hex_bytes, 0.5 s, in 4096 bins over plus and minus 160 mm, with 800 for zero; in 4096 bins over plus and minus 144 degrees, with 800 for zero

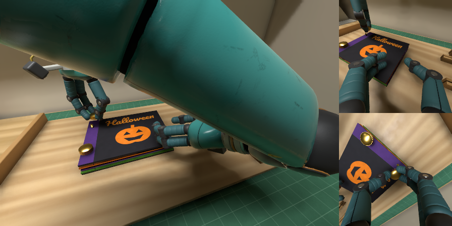R -188 171 295, 0 100 -2, -90 1 43, 13, tips 0 -18 145, 12 10 146, -12 14 147. L -2 189 271, -67 36 65, 70 1 71, 38, tips 0 28 146, 12 -27 147, -12 -27 147. Base. Head -19 30. Camera 245, 0 50 87, 100 0 0

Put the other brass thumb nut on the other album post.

7B885E8228008007F9FFF800800800800800800800800800800800800800800800B3B800800800800800800800800800800800800800800
